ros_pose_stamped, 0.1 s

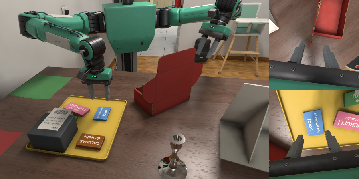R 656 -252 97, -1 0 -100, -35 -94 0, 53. L 640 205 226, 13 -39 -91, -95 -32 0, 44. Base. Camera 1264 -242 504, -82 18 -54, 23 97 -2
right_pose: {position: {x: 0.6564, y: -0.2518, z: 0.0971}, orientation: {x: 0.984, y: -0.179, z: -0.004, w: 0.001}}
right_gripper: {position: 0.0527}
left_pose: {position: {x: 0.6396, y: 0.2054, z: 0.2260}, orientation: {x: 0.794, y: -0.571, z: 0.168, w: 0.122}}
left_gripper: {position: 0.0441}
base: {forward: 0.0000, left: 0.0000, turn_left: 0.000}

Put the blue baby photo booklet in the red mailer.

right_pose: {position: {x: 0.6565, y: -0.2510, z: 0.0517}, orientation: {x: 0.984, y: -0.179, z: -0.004, w: 0.000}}
right_gripper: {position: 0.0739}
left_pose: {position: {x: 0.6400, y: 0.2052, z: 0.2256}, orientation: {x: 0.794, y: -0.571, z: 0.168, w: 0.123}}
base: {forward: -0.0001, left: -0.0001, turn_left: 0.000}
